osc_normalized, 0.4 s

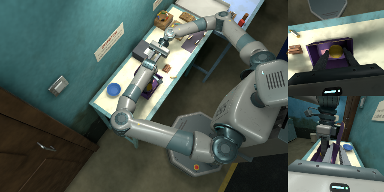R 601 -36 986, 3 98 -21, 100 -3 0, 24. L 548 31 897, -1 0 -100, 4 100 0, 61. Base. Camera 312 482 2083, 17 -30 -94, -84 -54 2

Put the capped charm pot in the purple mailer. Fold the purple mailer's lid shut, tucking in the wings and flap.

[0.005, 0.009, -0.004, 0.003, 0.001, 0.004, 0.78, 0.000, 0.000, 0.000, 0.000, 0.000, 0.000, 0.27, 0.000, 0.000, 0.000]
